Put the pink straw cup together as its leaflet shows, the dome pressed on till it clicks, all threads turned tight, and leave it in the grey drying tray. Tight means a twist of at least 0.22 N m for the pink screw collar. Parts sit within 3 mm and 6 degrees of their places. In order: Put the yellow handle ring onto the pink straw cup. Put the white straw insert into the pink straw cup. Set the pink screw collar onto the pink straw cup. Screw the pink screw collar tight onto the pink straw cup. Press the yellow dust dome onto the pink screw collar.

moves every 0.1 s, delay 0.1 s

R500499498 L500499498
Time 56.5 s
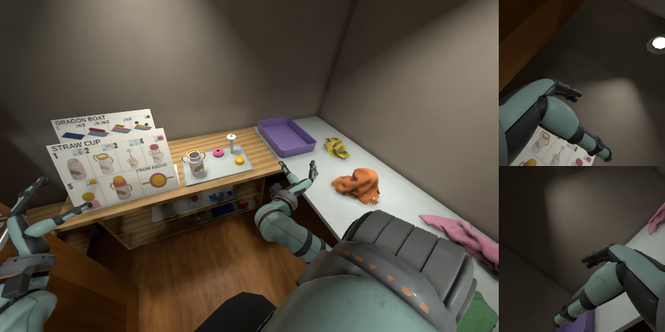C543 R544585348496483598600502505081t513490603i518589604m503590605e582619272 L410573304539485591586541470081t513510603i518411604m503411605e430623193 E460540

B502498499
B507493498
B515487496
B522481494
B528475491
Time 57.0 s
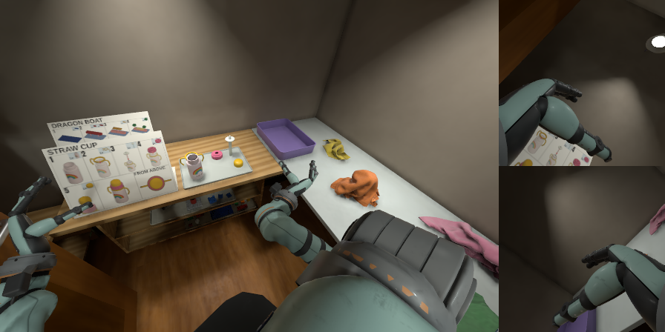C542 R544585349495483598600502505081t513490603i518589604m503590605e582619274 L410573305539484591586541470081t513510603i518411604m503411605e430623195 E460540

B534469490
B539464489
B543461487
B547458485
B550455485
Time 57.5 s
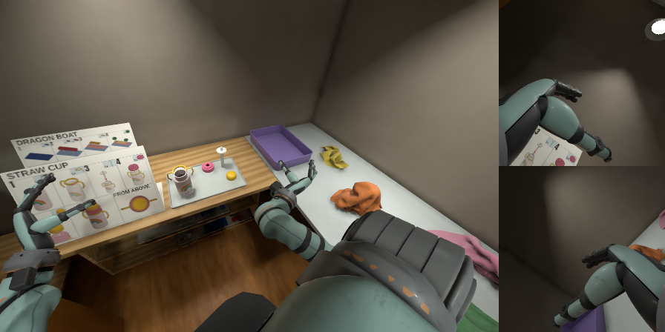C542 R544585351495483598600502505081t513490603i518589604m503590605e582619275 L410573307539484591586541471081t513510603i518411604m503411605e430623196 E460540

B551454485
B550454485
B549455485
B547458486
B543461487
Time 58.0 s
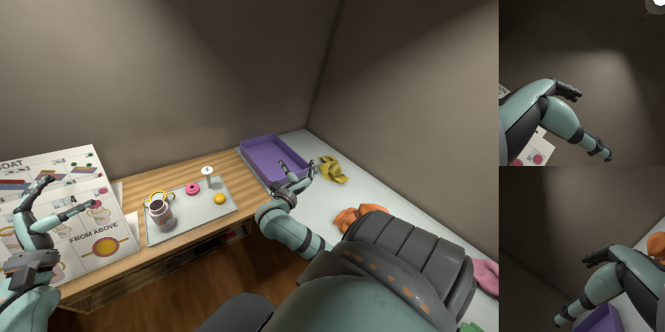C542 R544586350495483598600502505081t513490603i518589604m503590605e583618273 L410573307539485591586541470081t513510603i518411604m503411605e431622193 E460540

B539464489
B534469490
B528475491
B522480493
B515486496
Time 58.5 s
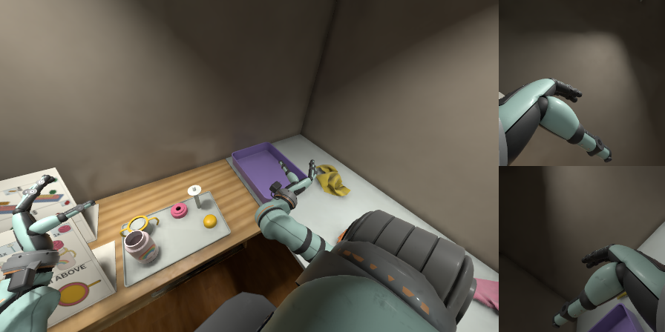C542 R544586350495483598600502505081t513490603i518589604m503590605e583618273 L410573306539485591586541470081t513510603i518411604m503411605e430622194 E460540

B508493498
hold
hold
hold
hold
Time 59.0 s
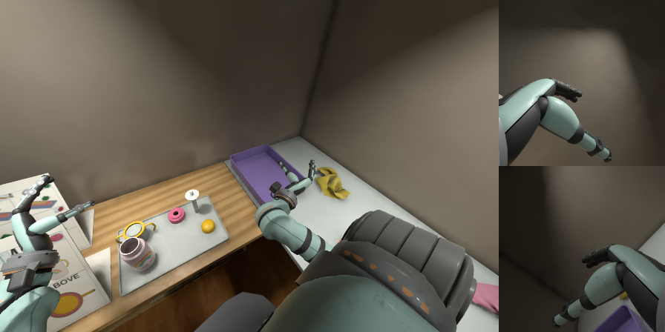C542 R544585350495483598600502505081t513490603i518589604m503590605e583619276 L410573307539484591586541471081t513510603i518411604m503411605e430623198 E460540

hold
hold
hold
hold
hold
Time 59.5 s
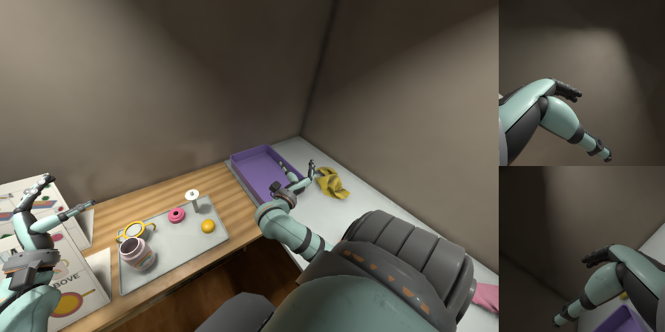C542 R544586351495483598600502505081t513490603i518589604m503590605e583618276 L410573307539485591586541470081t513510603i518411604m503411605e430622198 E460540

R500501499e497505495 L500502499
R500509500e491515488 L500509500e502511501
R500517500e488524484 L500518500e504520502
R500523499e488527483 L500523499e503525501
R500525499500500500500e490526483 L500525499e502525500
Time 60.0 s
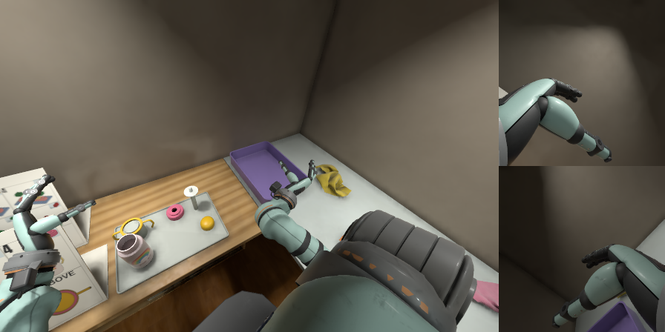C543 R545586349495483598600502505081t513490603i518589604m503590605e581619270 L411574306539485591586541470081t513510603i518411604m503411605e432621197 E460540

R500521499e491524487 L500521499e502524502
R500518498e491523489 L500517499500500500500e502523503
R501515498e489523489 L501514499e502523504
R502509499e487523490 L501508498e503523507
R501502498e489514492 L501500498e503513505
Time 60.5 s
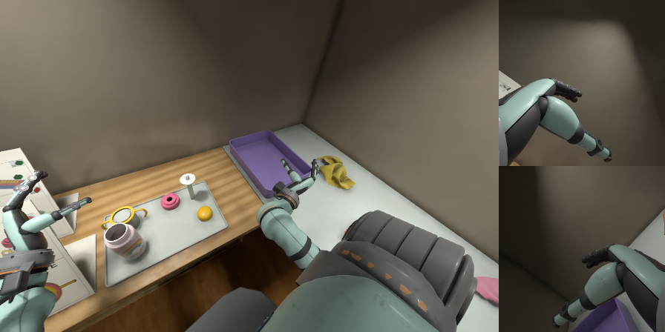C545 R549585345496484599600502505081t513490603i518589604m503590605e579619258 L415573302539485591586541470081t513510603i518411604m503411605e437622193 E460540

Re495504495 Le502503502
hold
hold
hold
E504500
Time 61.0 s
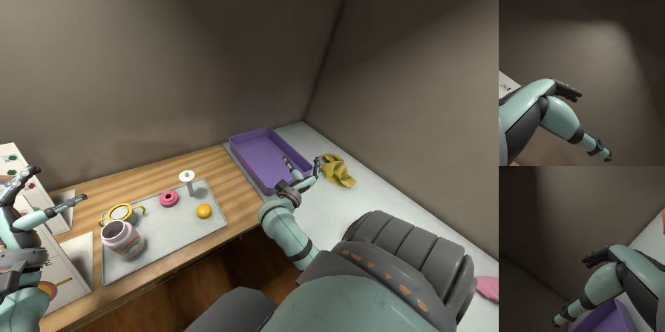C545 R550583344496483598600502505081t513490603i518589604m503590605e577621256 L415570301539485591586541470081t513510603i518411604m503411605e439623194 E460540

R500499500 E522502
E551504
E585507
L501499498 E614509
E631511
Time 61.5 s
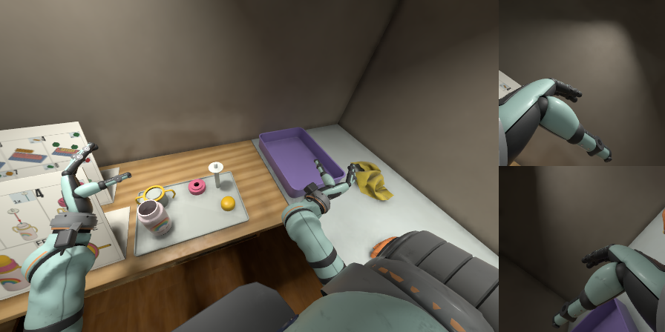C547 R576583330519483597598502481081t513490603i518589604m503590605e581620238 L435570320559485579577541450081t513510603i518411604m503411605e433623211 E473541

E633511
E620510
E593508
E557505
hold
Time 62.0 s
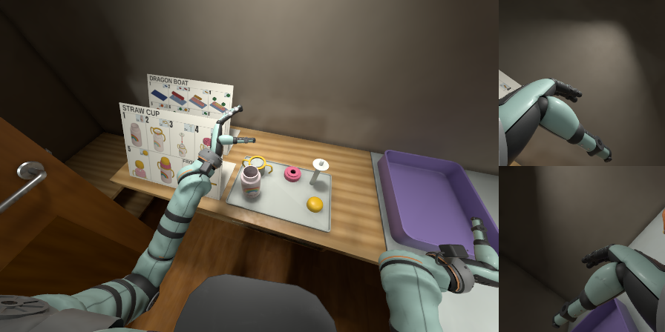C551 R622581268573483566568502426081t513490603i518589604m503590605e572619190 L503569343595485528532541415081t513510603i518411604m503411605e436622257 E510544

hold
hold
hold
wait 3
R499498501500499499500
R498496507500498497500e501501504
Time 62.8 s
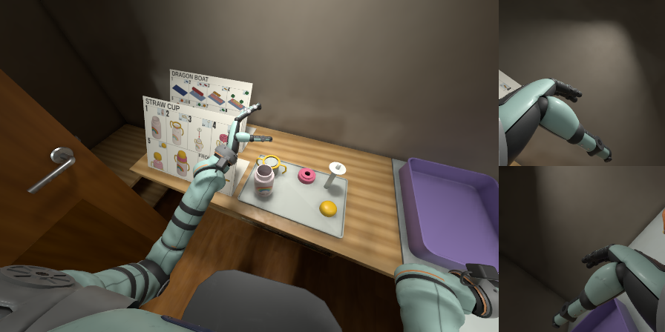C551 R625581261577483562563502422081t513490603i518589604m503590605e570619186 L510569343596485523527541413081t513510603i518411604m503411605e438622261 E514544

R497493517500495494500e502503510
R495490527500491491500e504504514
R491486536500488489500e506505518
R486483546500485486500e508505523
R480481555499481483500e509505527
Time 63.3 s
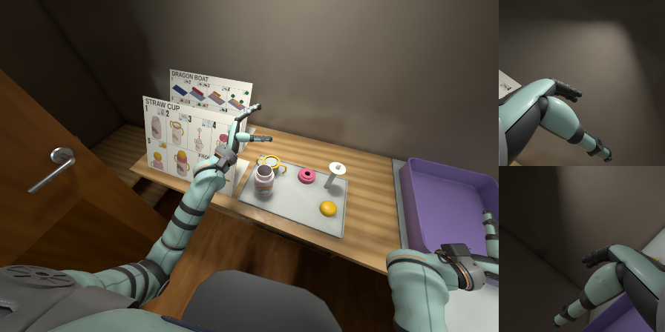C551 R621576276563472572573491433081t513490603i518589604m503590605e571621193 L510569343596485523527541413081t513510603i518411604m503411605e438622261 E514544

R473481563498477482500e511504531
R464481570498473481500e512503535
R455482575497469480500e512501539
R446486577495466479500e512498542
R437491576492463479500e512495544
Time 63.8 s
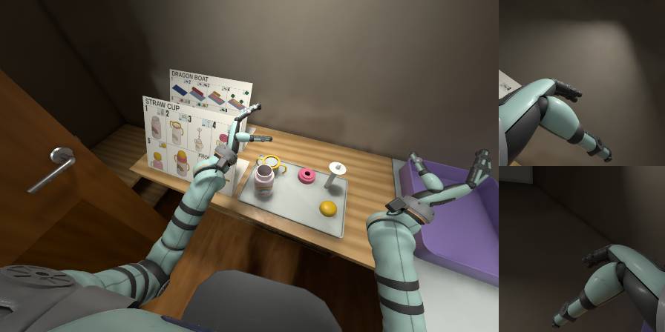C551 R600566314511462592588460473081t513490603i518589604m503590605e576623212 L510569343596485523527541413081t513510603i518411604m503411605e438622261 E514544

R431496573489462479500e512492546
R428503566486462479500e511489548
R428510559483462480500e509485548
R430516551479464480500e506481548
R437521542476467479500e504478547
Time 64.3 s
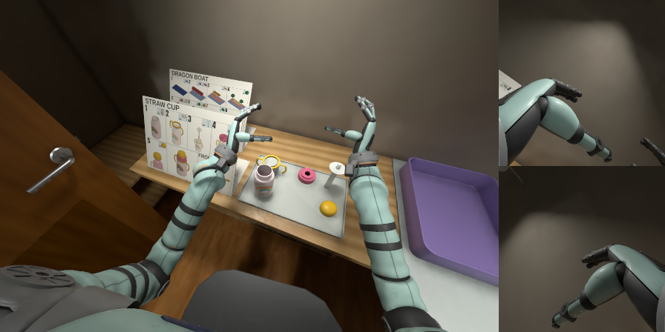C551 R560569351439492579562433541081t513490603i518589604m503590605e581618238 L510569343596485523527541413081t513510603i518411604m503411605e438622260 E514544

R446525532474470479500e502476545
R456527524473474480500e501474543
R467526517473479480500e502472540
R478523511474484479500e501470536
R488520507475488479500e500470532
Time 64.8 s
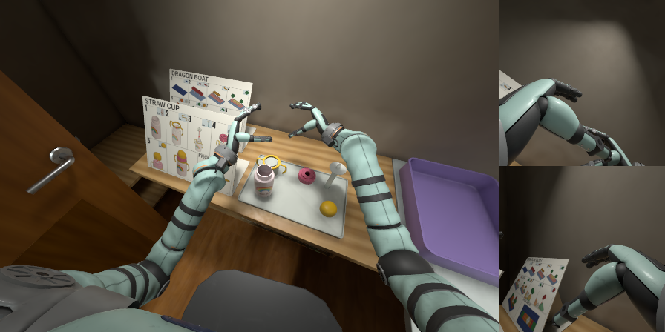C551 R534585364418547532507452587081t513490603i518589604m503590605e582605261 L510569342596485523527541413081t513510603i518411604m503411605e438622260 E514544

R495516503477491480500e499471529
R500512501480494482500e499474524
R504507500484496484500e498476520
R506504499487497487500e498480516
R506502498490499489500e498484512
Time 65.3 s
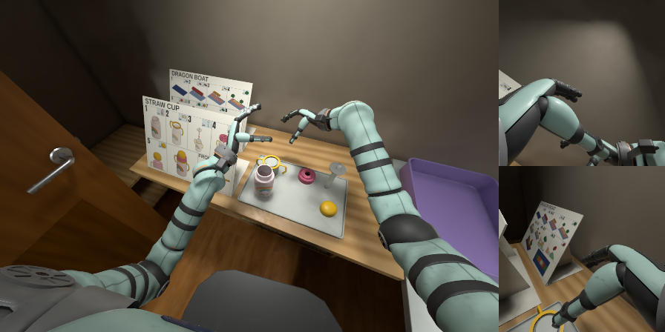C551 R534594365437577498484489598081t513490603i518589604m503590605e581591275 L510569342596485523527541413081t513510603i518411604m503411605e438622260 E514544

R505501498493500492500e498489508
R503499498496500496500
hold
hold
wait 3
R500497498
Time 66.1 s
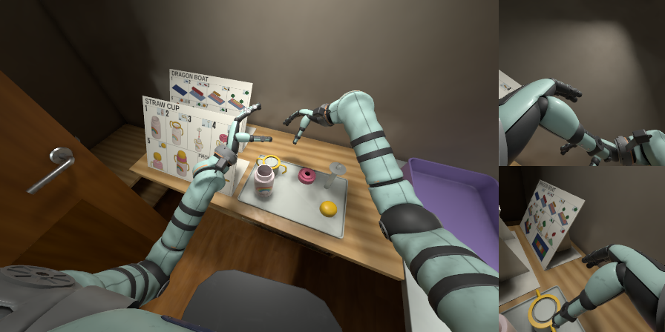C551 R536596364444583490483500599081t513490603i518589604m503590605e581586279 L510569342596485523527541413081t513510603i518411604m503411605e438622260 E514544

R500496498
R500497498
hold
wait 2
Ri499500500m500496500
Ri498500500m500476497
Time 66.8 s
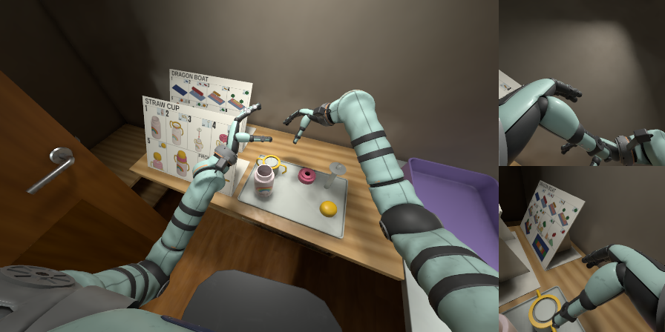C551 R536595364444582490483500599081t513490603i518589604m503590605e581586279 L510569342596485523527541413081t513510603i518411604m503411605e438622260 E514544

Ri496500500m501454480
Ri496500500m501454466
Rm501471461
Rm500489478
Rm501497489
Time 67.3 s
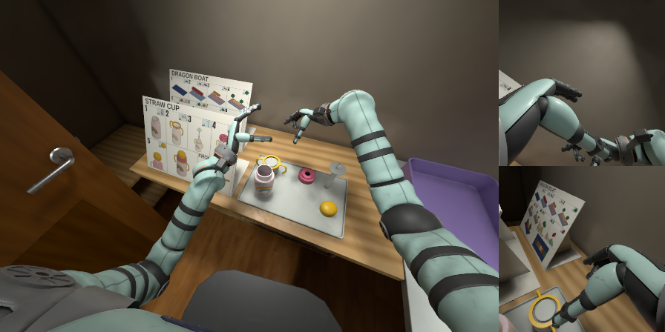C551 R536595364444582490483500599061t513490603i513588604m505538570e581586279 L510569342596485523527541413081t513510603i518411604m503411605e438622260 E514544

Rm500499496
hold
Rm500500498 Le494498505
Le488496508
Le487496509
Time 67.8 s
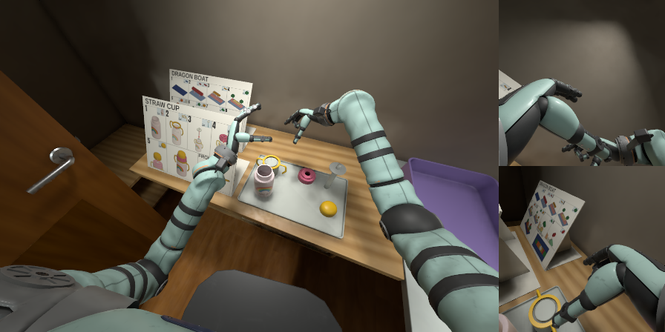C551 R536595364444582490483500599060t513489603i513588604m505537563e581586279 L510569342596485523527541413081t513510603i518411604m503411605e437621261 E514544

Le488496509
Le489496508
R500500499 L498502497499499501500e492498502
R500504499500499500500 L493511492494495505500e496503486
R499507498 L489521486488490508500e501507472
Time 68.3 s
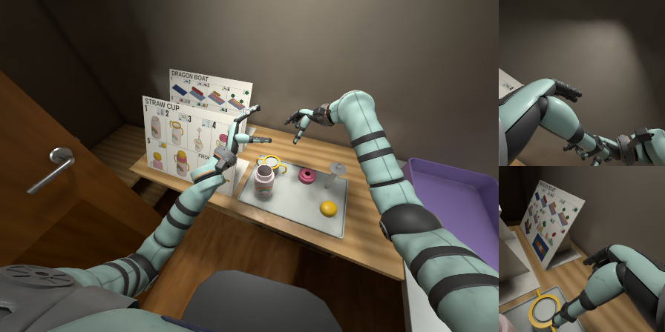C551 R536596364444583490483500599060t513489603i513588604m505537563e581586279 L509570342596487525528539412081t513510603i518411604m503411605e431620263 E514544

R498510498 L486528482484487511500e506509462
R497514498 L485531481482486512500e508507462
R497518498 L484533481482485513500e503503469
R497519498 L484533482482485513500e497501478
R496518498 L484533482481485513500e496500486
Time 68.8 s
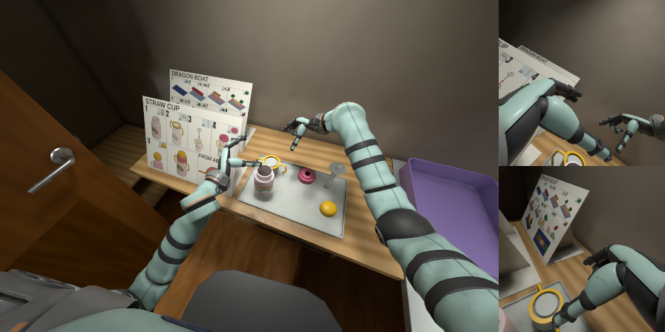C551 R534604364444582490482500598060t513489603i513588604m505537563e580589277 L501588334586518548545519413081t513510603i518411604m503411605e433623245 E514544

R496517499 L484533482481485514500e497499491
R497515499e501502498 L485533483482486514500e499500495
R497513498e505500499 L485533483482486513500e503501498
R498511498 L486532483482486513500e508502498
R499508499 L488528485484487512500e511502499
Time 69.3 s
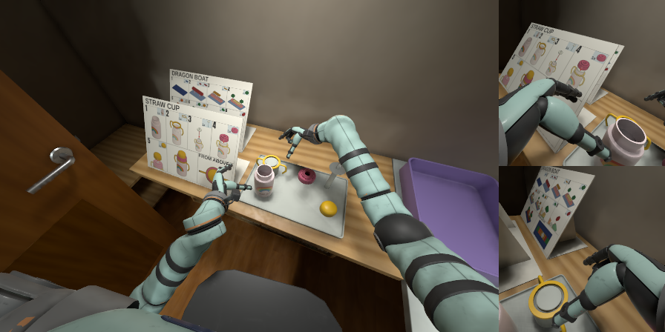C551 R532614364444582490482500598060t513489603i513588604m505537563e579592275 L490610324559558556567503426081t513510603i518411604m503410605e432623238 E514544

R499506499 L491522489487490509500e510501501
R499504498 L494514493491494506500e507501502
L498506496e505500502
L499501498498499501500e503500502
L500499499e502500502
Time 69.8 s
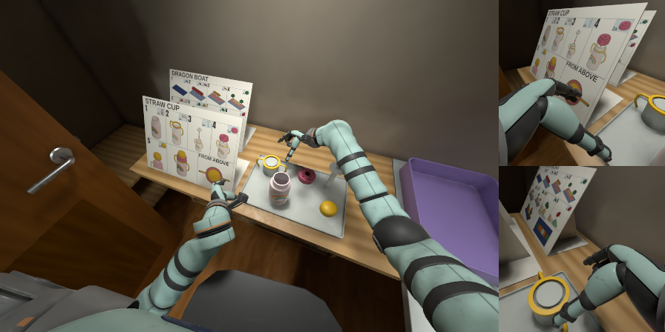C551 R532616364444582490482500598060t513489603i513588604m505537563e579593275 L487618320548570553574500433081t513510603i518411604m503411605e434623238 E514544

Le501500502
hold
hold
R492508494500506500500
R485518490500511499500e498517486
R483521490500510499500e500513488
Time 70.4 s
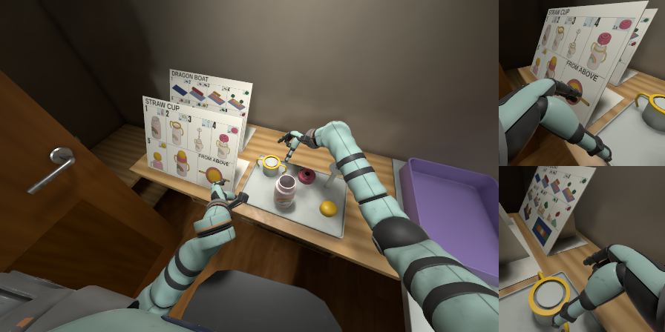C551 R531618363444583492486500599060t513489603i513588604m505537563e578595273 L487618320547571553575499434081t513510603i518411604m503411605e435624238 E514544

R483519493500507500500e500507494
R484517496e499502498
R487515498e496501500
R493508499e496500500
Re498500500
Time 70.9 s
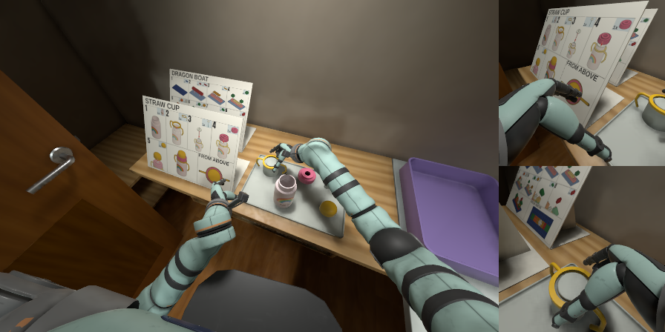C551 R522629360444583498497500600060t513489603i513588604m505537563e578598270 L487617320547571553575499434081t513510603i518411604m503411605e435624238 E514544

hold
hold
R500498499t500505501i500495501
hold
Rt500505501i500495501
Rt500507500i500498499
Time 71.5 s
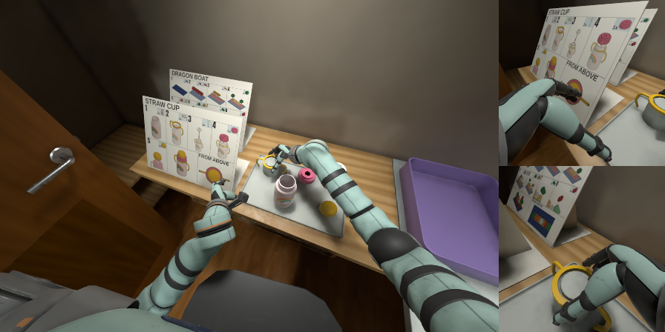C551 R522630360444583498497500600054t513493604i513582606m505537563e577599270 L487618320547571553575499433081t513510603i518411604m503411605e435624238 E514544

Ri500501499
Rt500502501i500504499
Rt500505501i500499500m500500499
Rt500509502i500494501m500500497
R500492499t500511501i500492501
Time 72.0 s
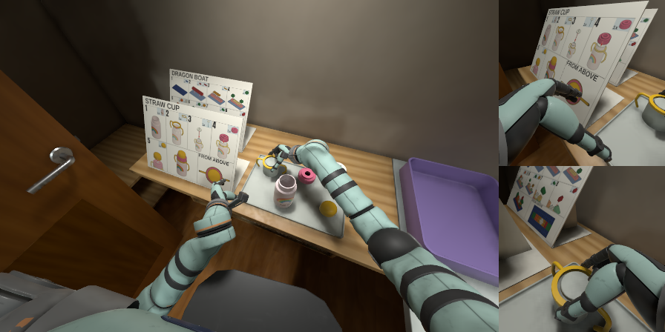C551 R522630360444583498497500600050t513496605i513580607m505537562e577599270 L487618320547571553575499433081t513510603i518411604m503411605e435624238 E514544

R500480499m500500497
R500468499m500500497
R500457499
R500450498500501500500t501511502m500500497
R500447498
